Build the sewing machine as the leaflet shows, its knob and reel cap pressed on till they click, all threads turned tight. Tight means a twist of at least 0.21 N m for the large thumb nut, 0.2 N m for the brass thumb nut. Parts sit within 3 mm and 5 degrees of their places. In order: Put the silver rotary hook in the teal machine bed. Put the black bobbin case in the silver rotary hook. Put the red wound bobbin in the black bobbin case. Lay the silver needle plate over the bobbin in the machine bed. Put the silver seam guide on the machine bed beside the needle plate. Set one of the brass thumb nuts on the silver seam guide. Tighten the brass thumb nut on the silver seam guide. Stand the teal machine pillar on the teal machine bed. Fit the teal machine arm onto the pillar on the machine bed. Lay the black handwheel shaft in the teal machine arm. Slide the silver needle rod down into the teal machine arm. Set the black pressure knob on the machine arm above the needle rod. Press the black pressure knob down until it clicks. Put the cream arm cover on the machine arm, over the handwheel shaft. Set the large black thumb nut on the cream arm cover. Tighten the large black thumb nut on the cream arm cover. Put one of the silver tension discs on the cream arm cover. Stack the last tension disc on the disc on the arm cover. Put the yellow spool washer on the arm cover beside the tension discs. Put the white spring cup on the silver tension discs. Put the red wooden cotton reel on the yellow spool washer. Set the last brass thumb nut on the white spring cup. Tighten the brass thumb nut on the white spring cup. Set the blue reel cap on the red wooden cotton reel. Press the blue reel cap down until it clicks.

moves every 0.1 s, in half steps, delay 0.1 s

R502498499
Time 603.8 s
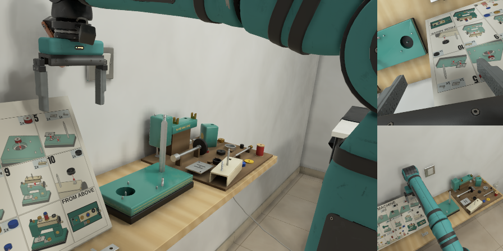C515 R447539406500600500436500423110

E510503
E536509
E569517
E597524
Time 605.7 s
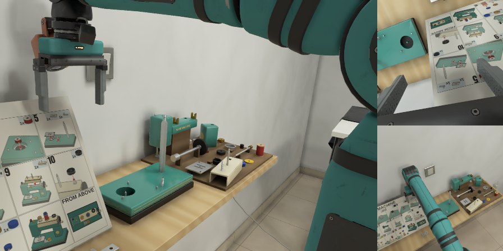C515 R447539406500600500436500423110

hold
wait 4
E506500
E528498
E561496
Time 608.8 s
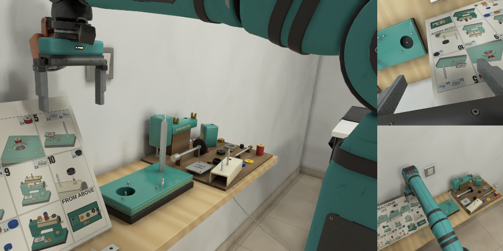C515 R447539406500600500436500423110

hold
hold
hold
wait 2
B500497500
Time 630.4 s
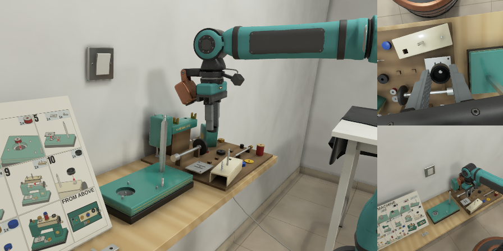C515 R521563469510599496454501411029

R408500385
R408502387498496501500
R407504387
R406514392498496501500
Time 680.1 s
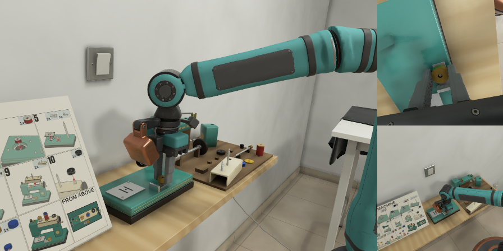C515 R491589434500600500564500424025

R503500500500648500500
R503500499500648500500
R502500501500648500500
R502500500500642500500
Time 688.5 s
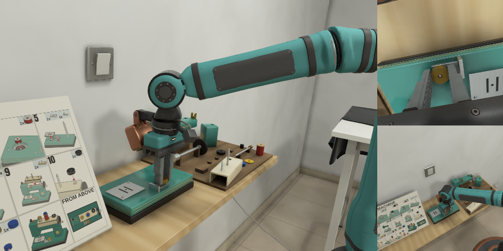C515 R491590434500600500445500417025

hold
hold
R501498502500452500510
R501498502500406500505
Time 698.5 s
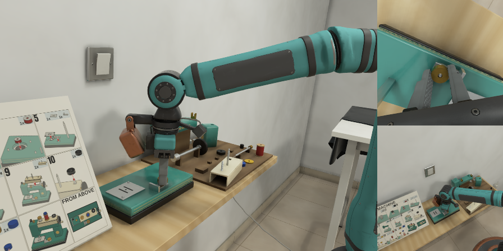C515 R491590434500600500487500401025

R502498502500602502500
R503498501501558502500
hold
hold
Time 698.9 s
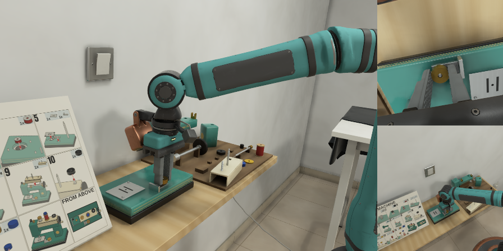C515 R491590434500600500445500416025

hold
hold
R503498501500452500510
R503498501500406500505
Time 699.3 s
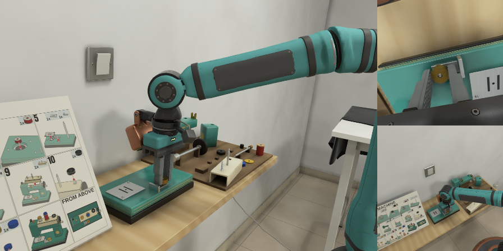C515 R491590434500600500445500417027

R503498501500368500500
R503496501500356500500
R502496500500354500500
R502498500500352500500
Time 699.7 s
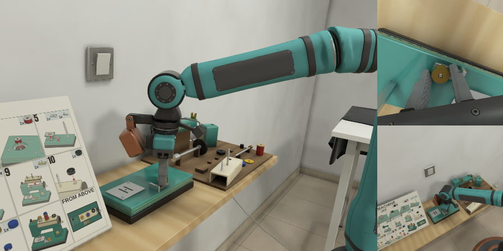C515 R491590435500600500511500401030

R502498500500352500500
R502498501500352500500
R503498500500352500500
R503498500500360500500
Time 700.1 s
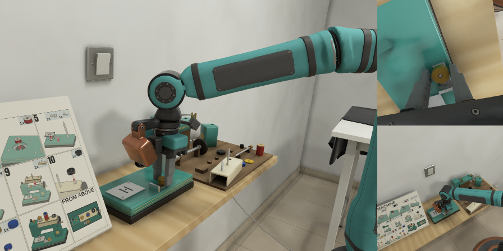C515 R491590435500600501581501442030

R503498501498398501500
R503496501498450501486
R502496500500524500500
R502496500500586500500
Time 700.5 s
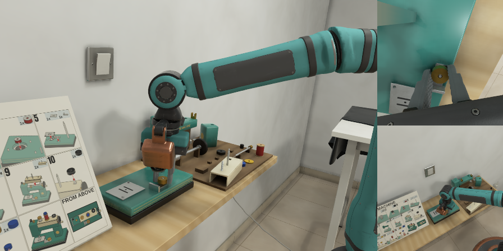C515 R491590435499600500599501490024

R502496500500626500500
R502498499500642500500
R503498501500646500500
R503498500500648500500
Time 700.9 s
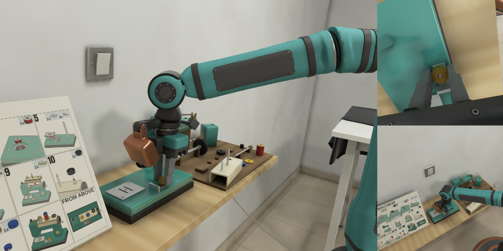C515 R491590434500600500564500424024

R502498501499648502500
R502498501499648502490
R502498501500648500500
R502498500500640500500
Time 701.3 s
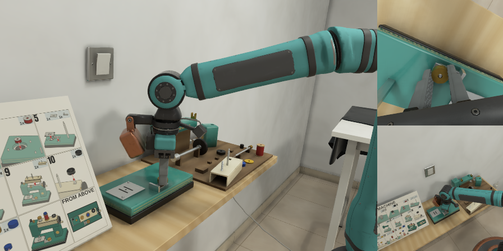C515 R491590434500600500486500401023

R502498502500602500500
R503498501500550500510
R501498502500476500507
R503498501501416502500
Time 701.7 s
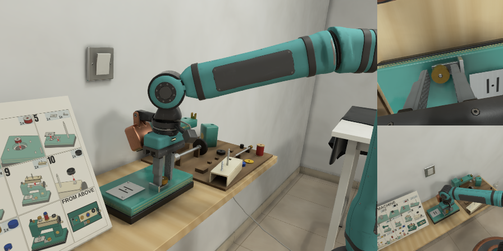C515 R491590435500600500450500413030

R502496499501374502500
R504496498500358500500
R502496500500352500500
R502498500500352500500
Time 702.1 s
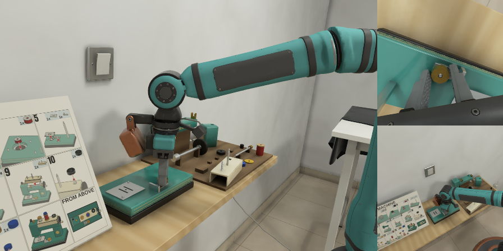C515 R491590434500600500511500401030

R502498500500352500500
R502498501500352500500
R502498501500352500500
R503498500500360500500
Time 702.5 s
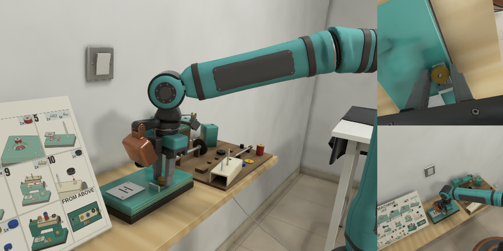C515 R491590435500600500587500451030

R503498501500398500500
R504496501500450500486
R502496500500524500500
R502498500500586500500
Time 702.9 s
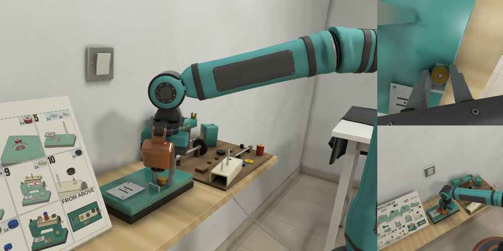C515 R491590435500600500599500487025

R502498500500626500500
R502498499498642501500
R503498501498646501500
R503498500500648500500
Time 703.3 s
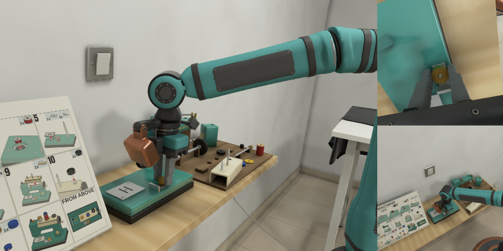C515 R491590435500600500565500424025

R502498501500648500500
R502498501500648500500
R502498501500648500500
R502498500500642500500
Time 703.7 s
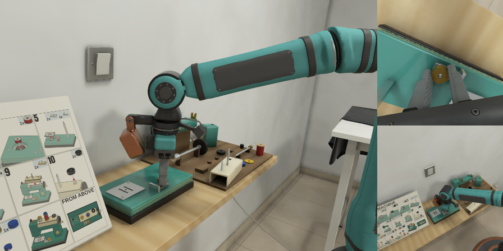C515 R491590434500600500497500400025

R502498502500602500500
R503498501500558500500
hold
hold
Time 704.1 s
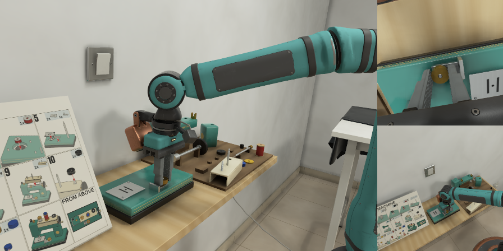C515 R491590434500600500445500417025

hold
hold
R501498502500452500510
R501498502500406500505
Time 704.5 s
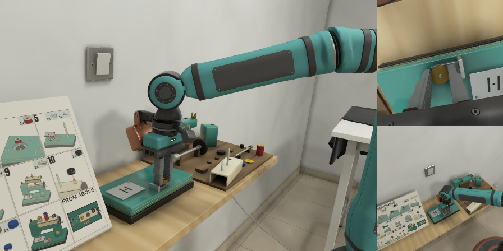C515 R491590434500600500445500417025

R501498502501368502500
R503496501501356502500
R504496499500352500500
R504496500500352500500
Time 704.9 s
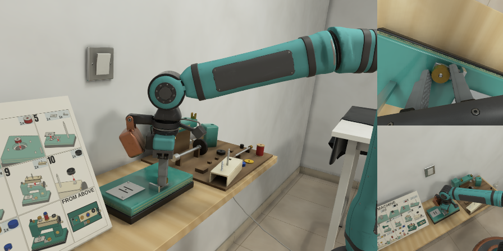C515 R491590435500600500521501402030

R502498500500352500500
R502498501500352500500
R503496500500352500500
R503496500500360500500
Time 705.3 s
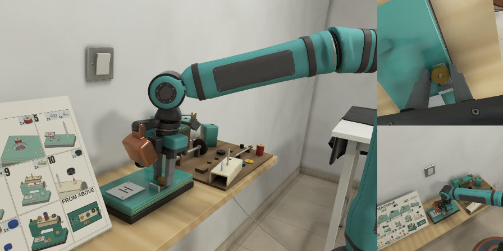C515 R491590435500600501587501451030

R503496501500398500500
R502498499500450500486
R502498500500524500500
R502498500500586500500
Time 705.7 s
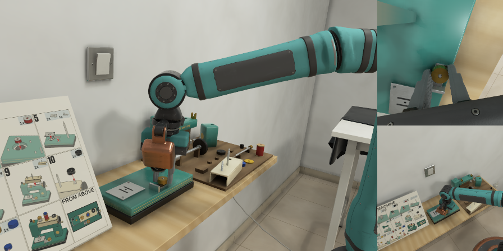C515 R491590435499600500599501487024

R502498500498626500500
R502498499498642501500
R503498501498646501490
R503498500500648500500
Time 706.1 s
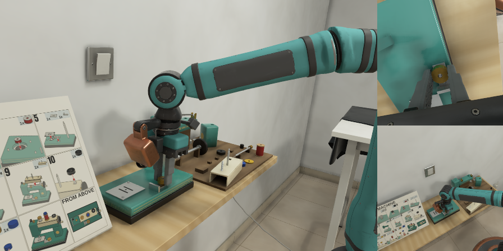C515 R491590434500600500564500424023

R502498501500648500500
R502498501500648500500
R502498501500648500500
R502498500500640500500
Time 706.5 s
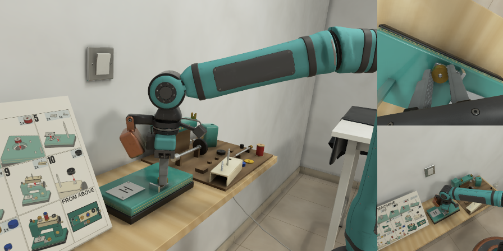C515 R491590434500600500487500401023

R502498502500602500500
R503498501500550500510
R503498501500476500507
R503498501500416500500
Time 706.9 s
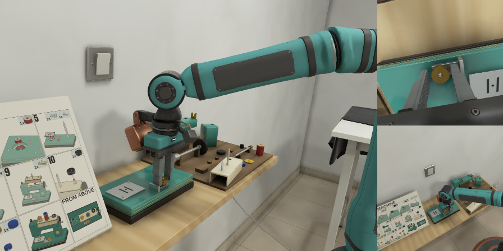C515 R491590435500600500448500415033

R502498499500376500500
R502498499500358500500
R502498500500352500500
R502498500500352500500
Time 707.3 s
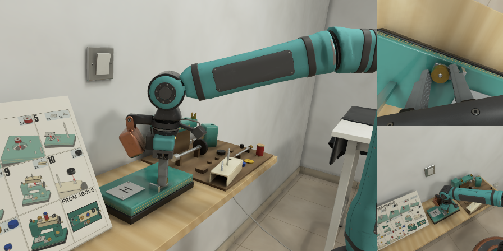C515 R491590434500600501521501402030

R502496500500352500500
R502496501500352500500
R502496501500352500500
R503498500499360499500
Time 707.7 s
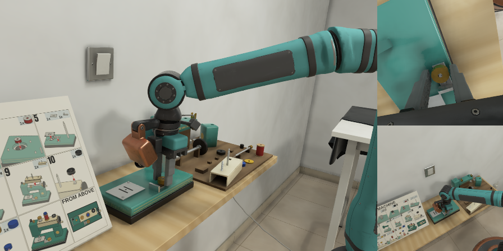C515 R491590434500600501581501442030

R503498501499398498500
R503498501500450500486
R502498500500524500500
R502498500500586500500
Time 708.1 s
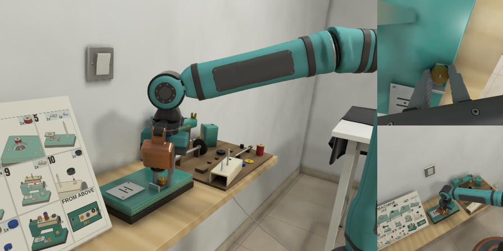C515 R491590435500600500599500487025

R502498500500626500500
R502498499500642500500
R503498501500646500500
R503498500498648501500
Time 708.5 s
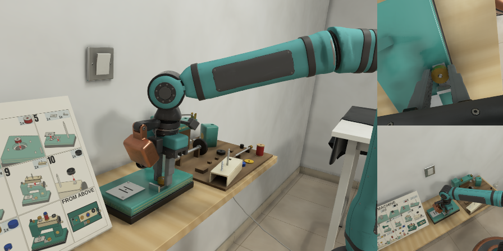C515 R491590435500600500572500431025

R502498501499648502500
R502498501500648500500
R502498501500648500500
R502498500500640500500
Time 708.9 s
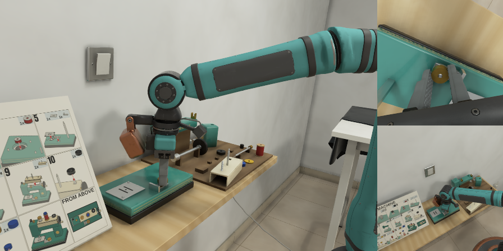C515 R491590434500600500497500400025

R502498502500602500500
R503498501500558500500
hold
hold
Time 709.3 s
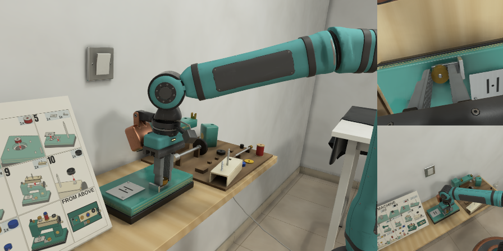C515 R491590434500600500445500417025

hold
hold
R501498502501452502510
R501498502501406502505
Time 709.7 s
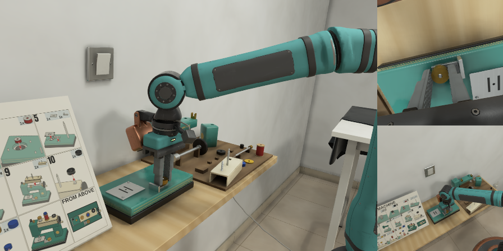C515 R491590434500600500445500417025

R503498501501370502500
R502496499500360500500
R504496499500356500500
R502496500500362500500
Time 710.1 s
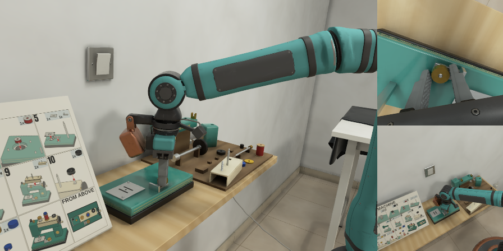C515 R491590435500600500520500402030

R502498500500400500500
R502498501500452500486
R502498501500524500500
R502498501500584500500
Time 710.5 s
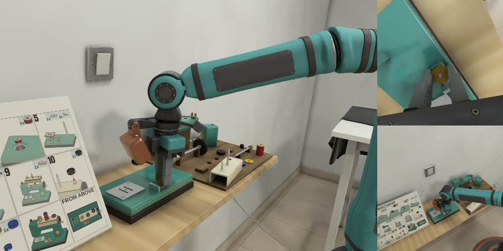C515 R491590434500600500555500416024

R502498501500622500500
R502498501500640500500
R502498501500646500490
R502498500500640500500
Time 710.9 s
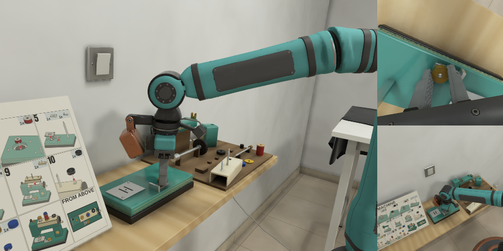C515 R491590434500600500497500400023

R502498502500602500500
R503498501500550500510
R503498501500478500507
R503498501500418500500
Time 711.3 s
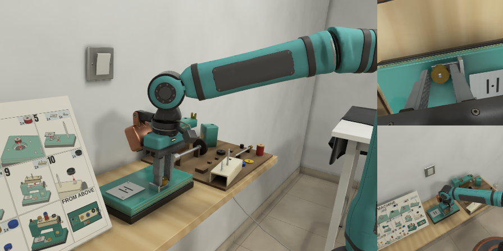C515 R491590435500600500448500415032

R503496501500378500500
R502496499500360500500
R502496500500356500500
R502498500500362500500
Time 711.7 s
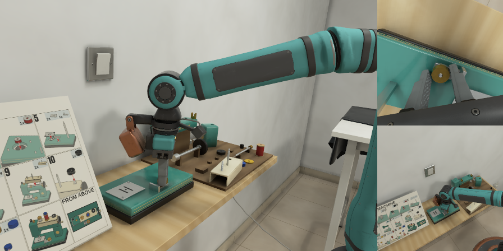C515 R491590435500600500510500400030

R502498500500400502500
R502498501499450502481
R503498499499514502500
R502498501500566500500
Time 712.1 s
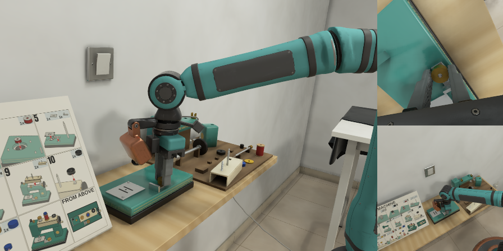C515 R491590434499600500556501417025

R502498501500598500500
R502498501500606500500
R502498501500580500500
R504498501500546500500
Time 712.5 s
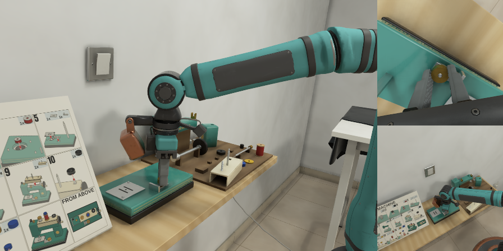C515 R491590434500600500511500401024

hold
hold
hold
hold
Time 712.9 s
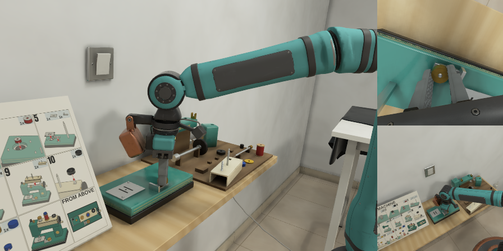C515 R491590434500600500500500400023

R502496500500534500500
R502496500500566500500
R502496502500592500500
R502496502500596500500
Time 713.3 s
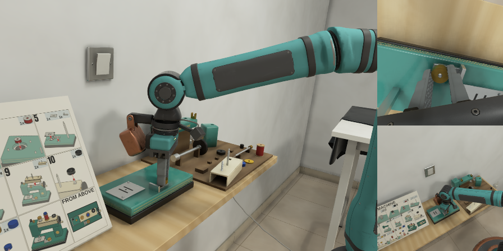C515 R491590434500600500480500402024

R502498501500572500500
hold
R503498501
hold
